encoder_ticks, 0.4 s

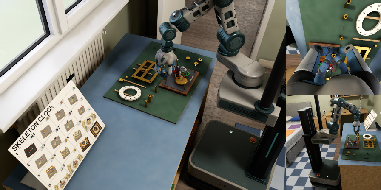R joints 28 -72 14 115 1 49 80, 474 157 141, 0 0 -100, 80 -60 0, 8, tips 0 -12 157, 13 0 157, 0 15 157, -13 0 157. Torso joints 525. Base. Camera -13 1253 1139, 35 -62 -70, -87 -49 0
2371,1230,2211,3360,2060,2611,2957,8,0,-12,157,13,0,157,0,15,157,-13,0,157,525,0,0,2048

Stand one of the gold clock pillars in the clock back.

2474,1194,2048,3494,2055,2645,2943,0,0,-1,151,-4,0,146,0,-2,147,4,0,146,525,0,0,2048
